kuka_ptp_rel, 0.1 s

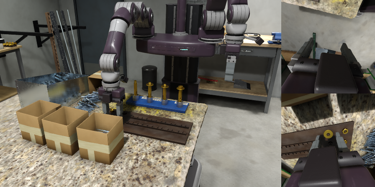R joints -8 75 0 57 0 47 8, 597 -113 53, 1 0 -100, 1 -100 0, 50. L joints 20 24 7 118 0 31 -110, 388 305 215, 0 0 -100, -100 0 0, 94. Torso joints 897. Base. Camera 1328 311 509, -85 -35 -39, -37 93 -2

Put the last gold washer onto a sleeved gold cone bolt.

R: PTP_REL {A1 0.01, A2 1.32, A3 -0.02, A4 -1.10, A5 0.00, A6 -0.21, A7 -0.01}
